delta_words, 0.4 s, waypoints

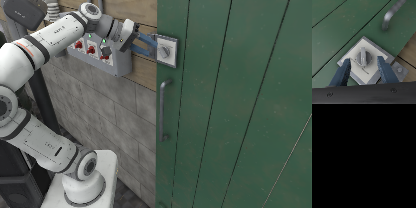R -20 238 726, 85 49 19, -52 70 49, 50. Camera 1579, 0 55 84, 100 -1 0

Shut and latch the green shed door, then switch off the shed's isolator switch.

R right 33 down 17 away 8 tipaway 0 close 16
